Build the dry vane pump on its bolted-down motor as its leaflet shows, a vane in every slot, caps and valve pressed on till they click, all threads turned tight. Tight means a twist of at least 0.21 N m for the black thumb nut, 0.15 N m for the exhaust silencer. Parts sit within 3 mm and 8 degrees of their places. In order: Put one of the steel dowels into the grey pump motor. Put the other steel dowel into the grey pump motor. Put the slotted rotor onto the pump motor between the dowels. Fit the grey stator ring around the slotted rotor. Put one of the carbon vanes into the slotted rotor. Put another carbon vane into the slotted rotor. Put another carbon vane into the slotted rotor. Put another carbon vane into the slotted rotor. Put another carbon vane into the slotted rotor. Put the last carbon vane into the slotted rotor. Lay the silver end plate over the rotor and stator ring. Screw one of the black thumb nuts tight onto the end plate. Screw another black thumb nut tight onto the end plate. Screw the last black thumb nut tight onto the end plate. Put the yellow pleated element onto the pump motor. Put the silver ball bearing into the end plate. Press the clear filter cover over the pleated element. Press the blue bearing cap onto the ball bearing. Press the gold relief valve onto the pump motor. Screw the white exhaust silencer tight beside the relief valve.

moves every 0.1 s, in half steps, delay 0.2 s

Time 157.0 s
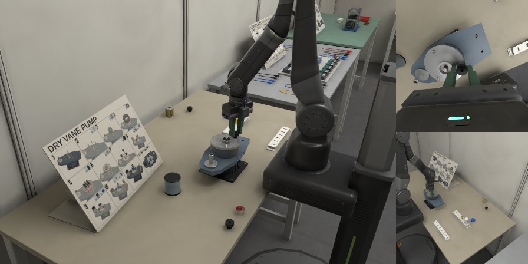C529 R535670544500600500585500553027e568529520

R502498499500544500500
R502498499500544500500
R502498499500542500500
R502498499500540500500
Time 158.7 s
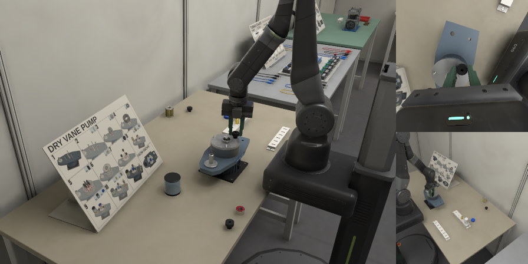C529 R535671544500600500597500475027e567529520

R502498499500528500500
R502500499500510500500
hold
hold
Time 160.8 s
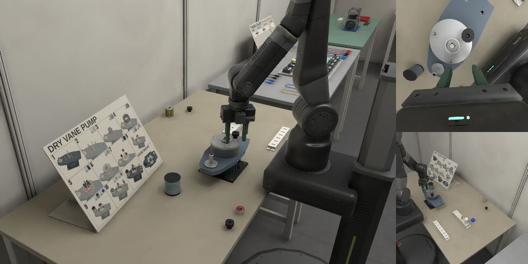C529 R533667523500600501597500523048e576527512

R491528418498414501500
R491530418498414501500
R491530418497414499500
R489530419497414499500
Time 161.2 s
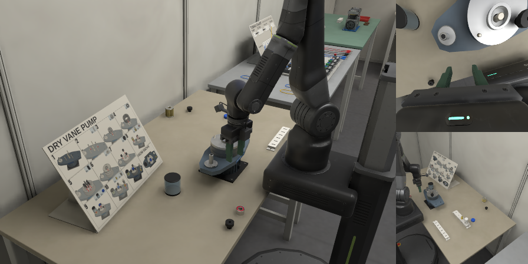C529 R531674503500600501557499582048e565530500

R491530418498416501500
R491530418498416501500
R491528418498414501500
R489528419498414501500
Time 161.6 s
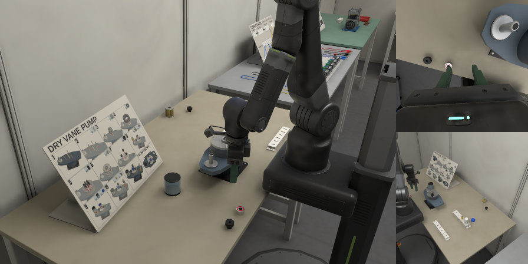C529 R529680487500600501504499600048e560533490

R491530418499416498500
R492528422499418498500
R492526429498424501500
R493520443498438501500
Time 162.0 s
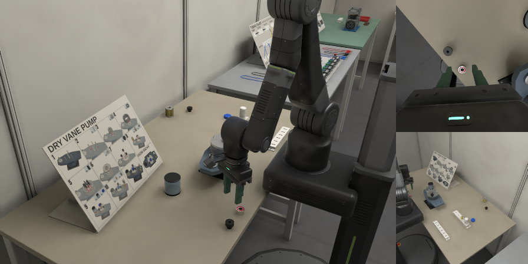C529 R526687466500600501436500576048e555541473

R495514461498458501500
R499506479498478501500
R500502494
hold
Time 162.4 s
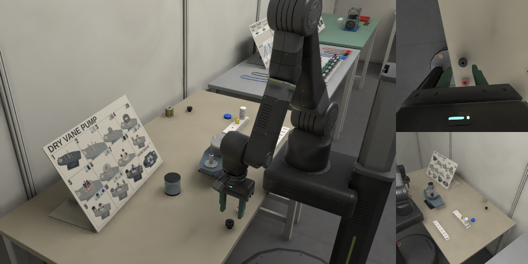C529 R525691457500600500413500550048e554545466

R501500502500500500500
R501498502
hold
hold
hold
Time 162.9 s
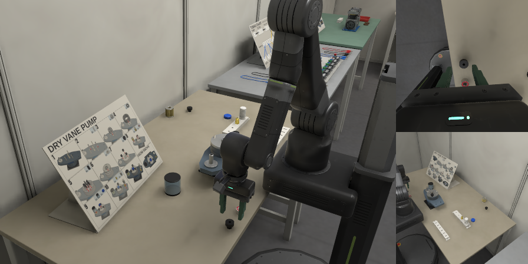C529 R525691456500600500413500549048e554545466

hold
R501500504
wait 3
R499510504
R498524507
R496536508499502498500
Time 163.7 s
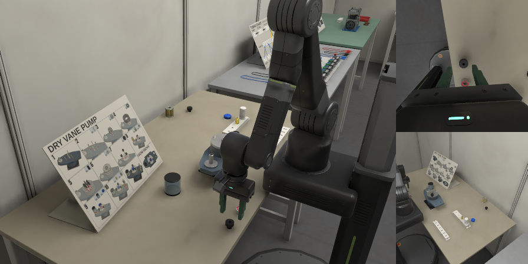C529 R525691457500600500413500550048e554545465

R498540505
R499534504
R501522502
R501510502
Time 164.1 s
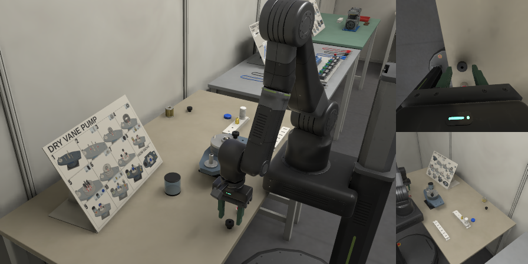C529 R525699458501600500414501550048e547552460

hold
hold
R501498502500500500467
hold
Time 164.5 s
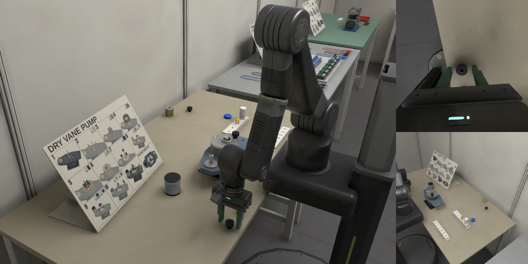C529 R525701458501600500414500550048e547553459

hold
hold
hold
hold
hold
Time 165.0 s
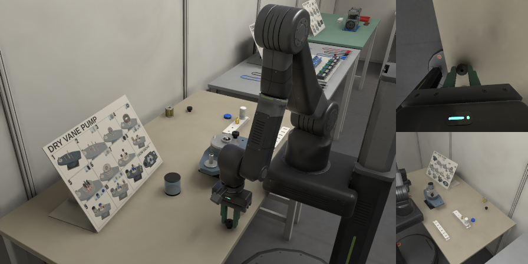C529 R525701458501600500414500550026e547553459

hold
R502478506
R501456515500498500500
R500444538500486500500
R501444559500470500500
R502450569500448500500
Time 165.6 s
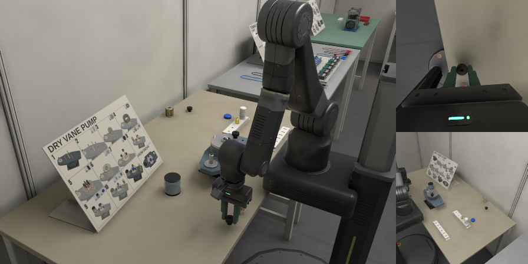C529 R525695460501600500412500548026e551546467

R502458573501428502500
R500458587501418502500
R501454601500416500500
R501450609502418499500
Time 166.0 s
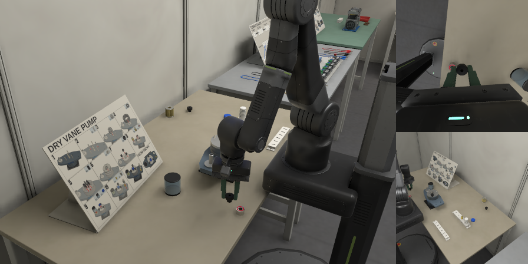C529 R525684476500600500400500506026e555537483

R501450609503418501500
R501452609503416501500
R503452609503416501500
R501454603502418499500
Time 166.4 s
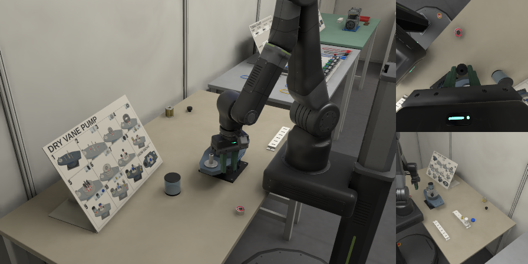C529 R525673499500600499417500445026e565530501

R501458595502422499500
R500472574502438499500
R501486552503458501500
R500506532502478499500
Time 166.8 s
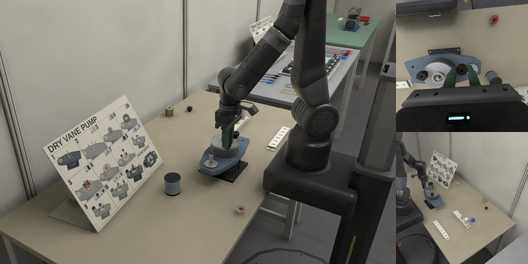C529 R525664521500600499462499407026e574527511

R500518519500492500500
R499514509
hold
hold
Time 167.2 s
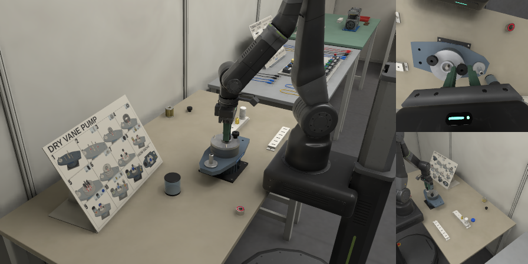C529 R525666527500600500477500403026e571528513

hold
R500500500
hold
R499500498
hold
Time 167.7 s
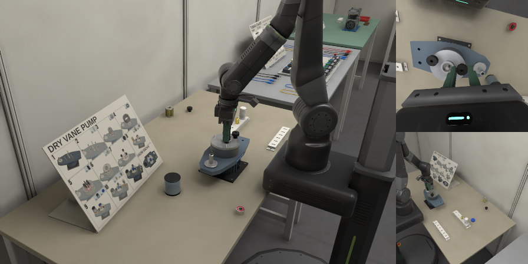C529 R525666527500600500476500403026e570528513

hold
hold
R503502501
R501504502
R501508502502500499500
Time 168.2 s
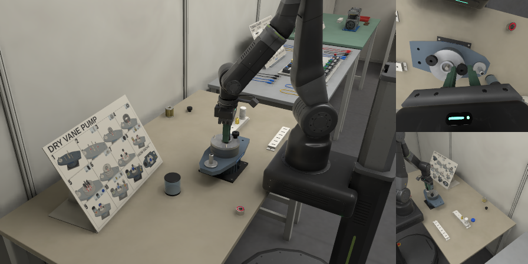C529 R525666527500600500476500403026e570528513

R500510500
R500510500
R501510502
R501510502
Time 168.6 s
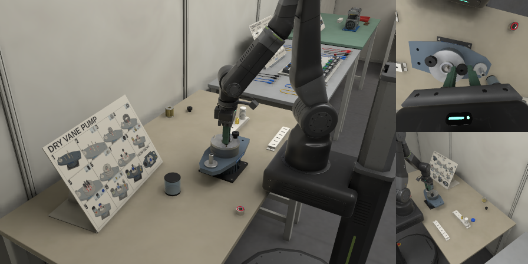C529 R525668527500600501476501403026e567529512

R500510500
R500508500
R500506500
hold
